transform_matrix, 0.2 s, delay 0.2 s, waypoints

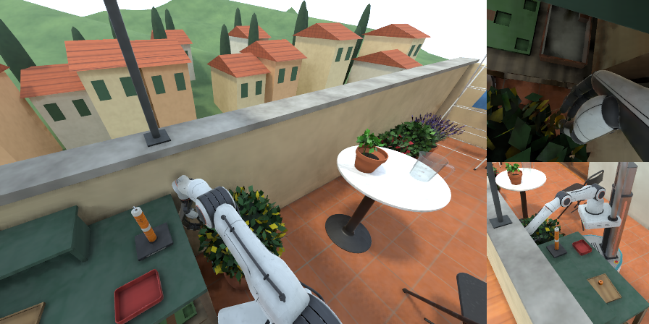R 655 264 550, -12 -60 -79, 4 80 -60, 13, tips 22 54 175, 33 88 177, 8 89 179, -14 58 82, -31 59 75. Base. Camera 27 141 1486, 77 -16 -62, -20 -98 0
matrix: -0.992 0.037 -0.121 0.655 0.102 0.796 -0.596 0.264 0.074 -0.604 -0.794 0.550; gripper: 0.013; thumb: 0.022 0.054 0.175; index: 0.033 0.088 0.177; middle: 0.008 0.089 0.179; ring: -0.014 0.058 0.082; little: -0.031 0.059 0.075
base: 0.000 0.000 0.000

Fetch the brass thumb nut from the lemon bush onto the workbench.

matrix: -0.992 0.037 -0.122 0.655 0.103 0.796 -0.596 0.264 0.075 -0.604 -0.794 0.550; gripper: 0.016; thumb: 0.022 0.051 0.176; index: 0.033 0.089 0.176; middle: 0.009 0.089 0.177; ring: -0.014 0.059 0.082; little: -0.030 0.058 0.074
